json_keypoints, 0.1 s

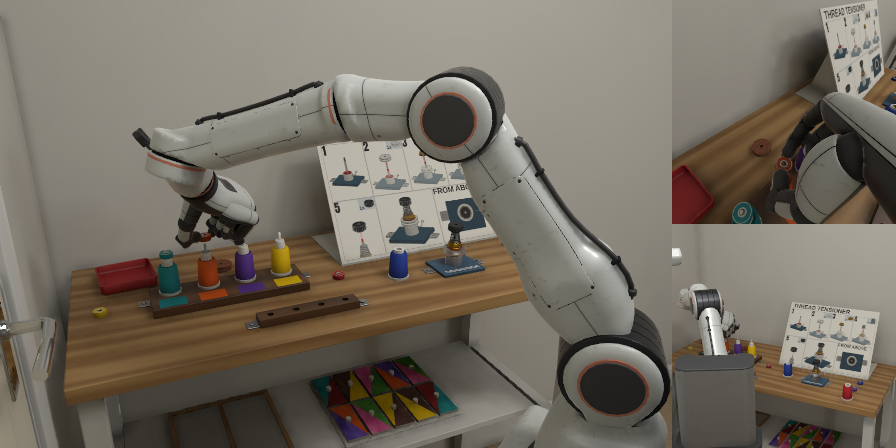R 786 35 972, 51 -2 -86, -5 -100 0, 9, tips 25 45 155, 25 86 157, 9 64 89, -14 61 79, -31 59 72. Base. Camera -62 684 1378, 59 -73 -34, -78 -62 -2
{"arm": {"points": [724.8, 37.6, 1074.8, 787.0, 49.0, 971.8, 785.5, 20.5, 971.7], "thumb": [24.5, 45.1, 154.7], "index": [25.3, 85.7, 156.5], "middle": [9.1, 64.1, 88.7], "ring": [-14.2, 61.0, 79.4], "little": [-31.3, 59.5, 72.3]}, "base": [0.0, 0.0, 0.000]}

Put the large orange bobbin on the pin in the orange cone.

{"arm": {"points": [724.3, 38.0, 1073.7, 786.3, 45.1, 970.7, 785.2, 25.2, 970.6], "thumb": [25.3, 49.9, 153.1], "index": [26.1, 80.7, 154.5], "middle": [9.2, 64.1, 88.6], "ring": [-14.4, 61.4, 79.0], "little": [-30.5, 59.0, 72.1]}, "base": [0.0, 0.1, 0.000]}
